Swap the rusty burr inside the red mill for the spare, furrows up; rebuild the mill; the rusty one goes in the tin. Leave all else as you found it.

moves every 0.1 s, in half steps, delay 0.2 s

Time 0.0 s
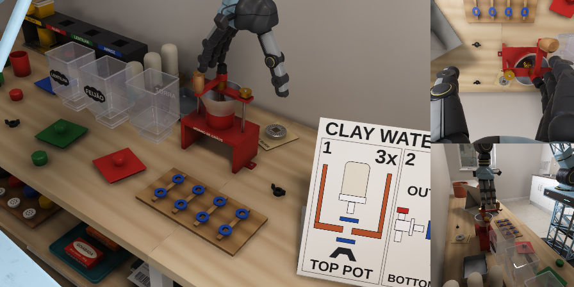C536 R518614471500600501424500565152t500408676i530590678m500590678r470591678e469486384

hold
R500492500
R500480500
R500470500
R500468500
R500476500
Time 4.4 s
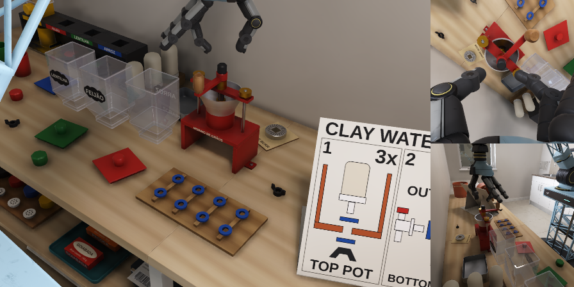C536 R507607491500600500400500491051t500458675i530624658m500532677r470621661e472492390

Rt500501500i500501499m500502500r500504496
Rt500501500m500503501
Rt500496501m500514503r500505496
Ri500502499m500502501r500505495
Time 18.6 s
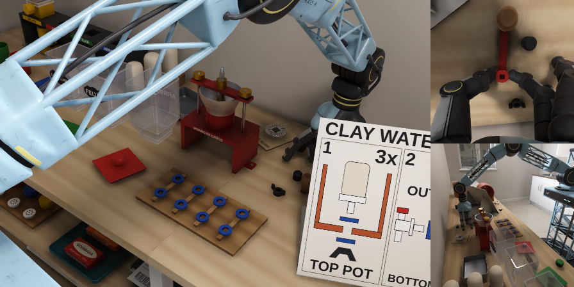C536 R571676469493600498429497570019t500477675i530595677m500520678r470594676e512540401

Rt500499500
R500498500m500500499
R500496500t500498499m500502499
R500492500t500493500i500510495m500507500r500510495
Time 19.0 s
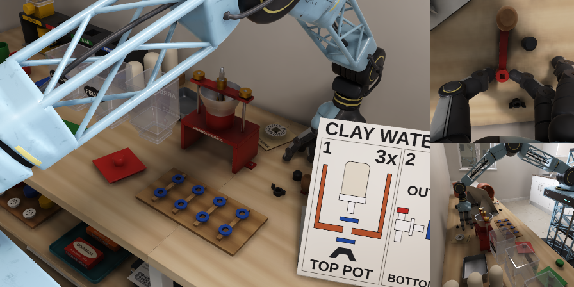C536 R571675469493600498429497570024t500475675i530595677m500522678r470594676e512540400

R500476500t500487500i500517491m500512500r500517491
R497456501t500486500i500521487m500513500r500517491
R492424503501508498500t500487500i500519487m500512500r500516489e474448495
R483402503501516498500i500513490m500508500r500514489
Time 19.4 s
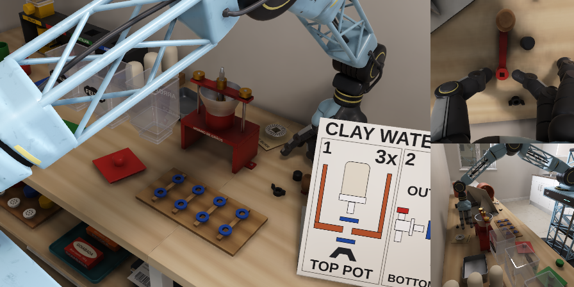C536 R571671469493600498429497570043t500466675i530609669m500533678r470609669e511537400

R465388508499526497500i500509493r500512491
R450390513499532497500i500505496
R435396517499536497500i500503497r500504497
R425404516499536497500
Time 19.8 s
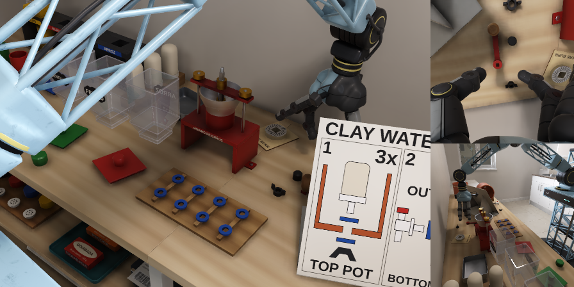C536 R565650470495600499441498581059t500458675i530624658m500540678r470624658e501521398

R414412520499538497500i500502498
R406420523499538497500i500503497
R401428525499536497500i500503497
R399436524499536497500i500504496
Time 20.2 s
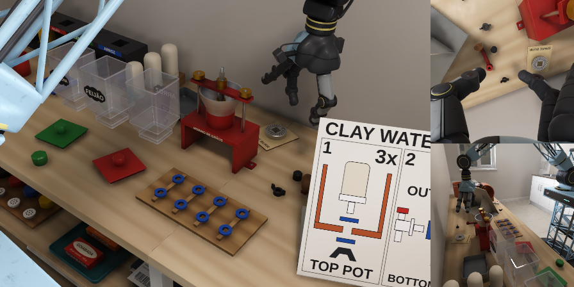C536 R548631474497600501465499594059t500458675i530622660m500540678r470625657e485505397

R399446524499532497500
R403456524498526499500
R426472519498516499500
R450488513
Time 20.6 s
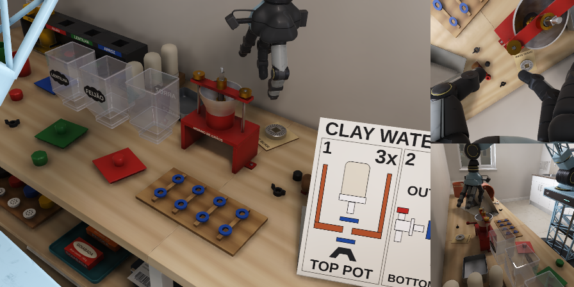C536 R527619479500600501487499599059t500458675i530621660m500540678r470625657e469494396

R475498506
R492500503
R500500500
hold
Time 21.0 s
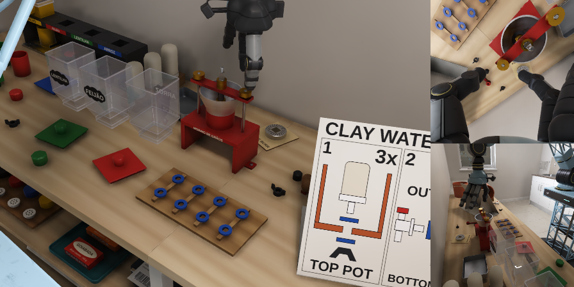C536 R520618481500600500490500600059t500458675i530621660m500540678r470625657e465492397

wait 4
R500500500
hold
hold
R497520512
R496540523
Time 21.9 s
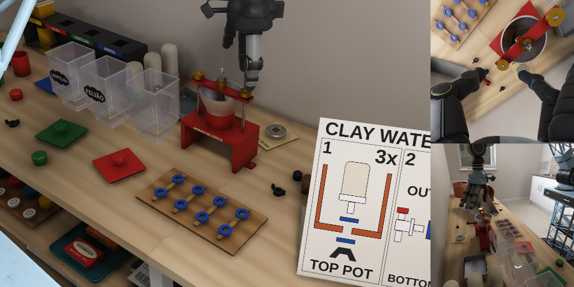C536 R520618481500600500490500599059t500458675i530621660m500540678r470625657e466492397

R496552524
R500548520
R516528523
R533512535
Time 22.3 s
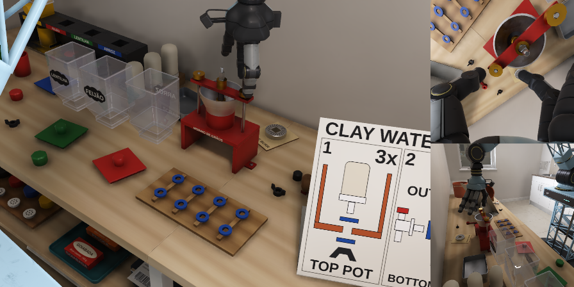C536 R520626485500600500490500600059t500458675i530621660m500540678r470625657e467496401

R531502552
R512500560t500504500
R476500553
R448500531t500505500
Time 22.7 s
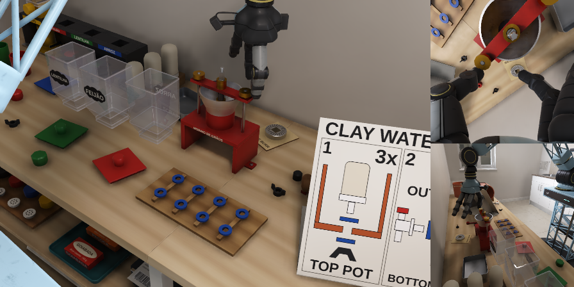C536 R525629494500600500490500599062t500454676i530621660m500540678r470625657e472504408

R439498499
R444498473500502500500
R470498451t500499501
R496498446t500497501
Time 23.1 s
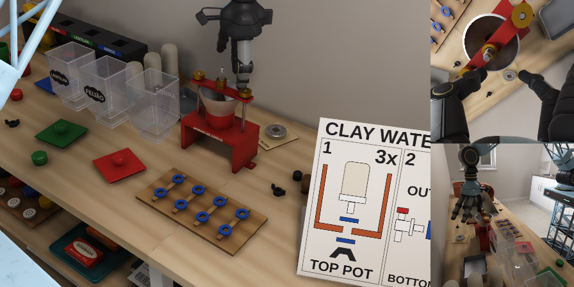C536 R516629497500600500490500599057t500460675i530621660m500540678r470625657e468503410

R525500454
R545500472t500495501
R558500498
R556500521
